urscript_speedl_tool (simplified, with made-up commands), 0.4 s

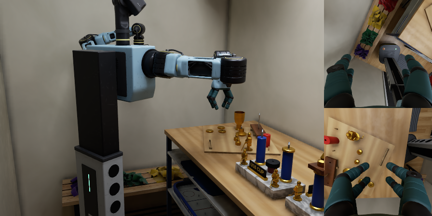R 270 327 1399, 0 100 -2, -96 -1 -27, 36, tips 19 -26 131, 19 26 131, -19 26 131, -19 -26 131. L -132 192 1775, 0 100 0, 73 0 -68, 112, tips 19 66 131, 19 -66 131, -19 -66 131, -19 66 131. Base. Camera 534, 0 23 97, 100 1 0

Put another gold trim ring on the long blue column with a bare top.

right: speedl(in_tool([-0.258, -0.077, 0.188, 0.02, 0.00, -0.71]), a=5)
right: rq_move(173)
right: set_thumb([0.000, 0.000, 0.000])
right: set_index([0.000, 0.000, 0.000])
right: set_middle([0.000, 0.000, 0.000])
right: set_ring([0.000, 0.000, 0.000])
left: speedl(in_tool([0.000, -0.001, 0.000, 0.00, 0.00, 0.00]), a=5)
left: rq_move(0)
left: set_thumb([0.000, 0.000, 0.000])
left: set_index([0.000, 0.000, 0.000])
left: set_middle([0.000, 0.000, 0.000])
left: set_ring([0.000, 0.000, 0.000])
set_base([0.000, 0.000, 0.000])
